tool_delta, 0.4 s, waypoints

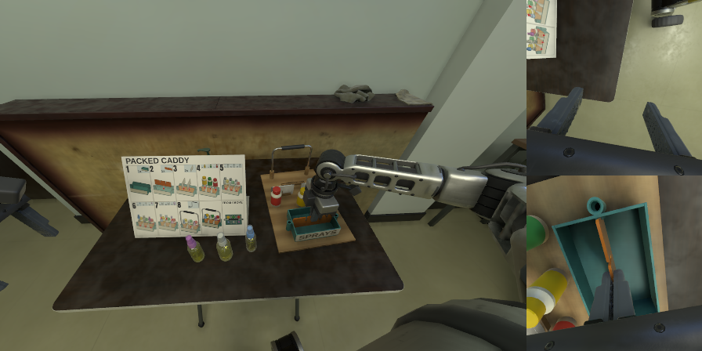R 161 468 335, -1 100 1, 17 1 -99, 2. L -392 286 130, 0 100 0, -1 0 -100, 75. Base. Head -19 41. Camera 527, 0 66 75, 100 0 0

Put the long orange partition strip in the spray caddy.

R500500503500500500516 L500500500 B500500500
